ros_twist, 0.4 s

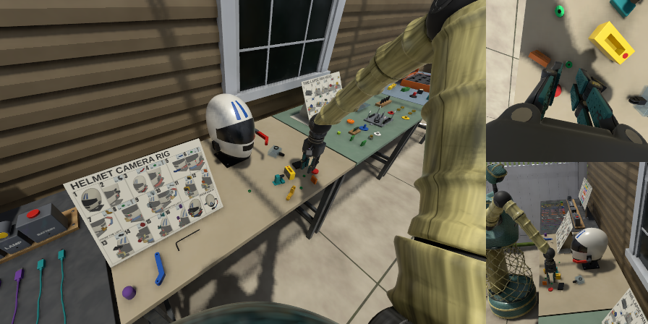R 719 -501 876, 0 -1 -100, 90 43 0, 26. Base. Head -15 40. Camera 132 -22 1483, 74 -20 -64, -26 -97 0

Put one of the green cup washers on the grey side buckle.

twist: {linear: {x: 0.000, y: 0.000, z: -0.063}, angular: {x: 0.00, y: -0.02, z: 0.02}}
gripper: {position: 0.026}
cmd_vel: {linear: {x: 0.000, y: 0.000}, angular: {z: 0.000}}
head: {pan: 0.00, tilt: 0.00}
